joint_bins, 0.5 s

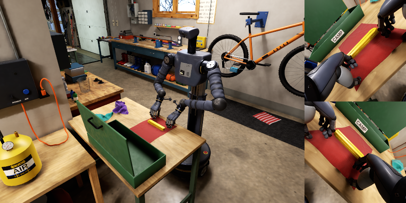R joints 2 30 -47 121 -6 -69 45, 390 -89 16, 6 1 -100, 97 23 7, 34, tips 15 23 124, 21 71 125, 4 73 125, -13 69 122, -28 71 109. L joints 50 41 -102 120 2 -70 89, 396 92 16, 5 -1 -100, -97 22 -6, 35, tips 14 -22 124, 21 -72 125, 4 -73 125, -13 -70 121, -27 -71 109. Torso joints 766. Base. Camera 1371 953 926, -59 -66 -46, -74 68 -2

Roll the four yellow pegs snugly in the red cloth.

128 128 128 127 127 129 128 80 128 123 130 128 130 129 128 126 129 128 130 128 128 130 128 127 128 128 126 127 129 128 68 128 129 129 128 130 128 128 129 128 128 131 128 128 131 128 128 128 128 128
